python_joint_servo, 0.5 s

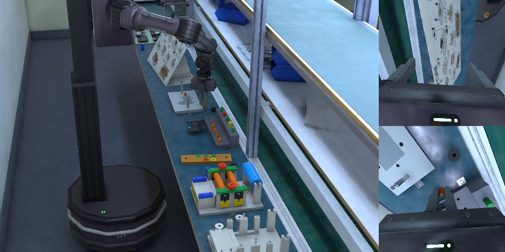R joints 86 40 -119 101 -60 -9 90, 428 -186 73, 0 0 -100, 86 -50 0, 11. L joints 149 69 -144 120 -84 17 -142, 392 348 316, 0 0 -100, -100 8 0, 110. Torso joints 777. Base. Camera -98 -2500 1238, 17 86 -48, 98 -20 0
right.servo_j([1.506, 0.699, -2.073, 1.764, -1.045, -0.152, 1.565])
right.gripper.move(0.011)
left.servo_j([2.607, 1.207, -2.511, 2.094, -1.468, 0.298, -2.486])
left.gripper.move(0.110)
torso.move(0.777)
base.move(0.000, 0.000, 0.000)

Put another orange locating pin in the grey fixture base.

right.servo_j([1.423, 0.369, -1.970, 1.664, -1.132, -0.180, 1.810])
right.gripper.move(0.000)
left.servo_j([2.605, 1.209, -2.513, 2.095, -1.465, 0.295, -2.485])
torso.move(0.778)
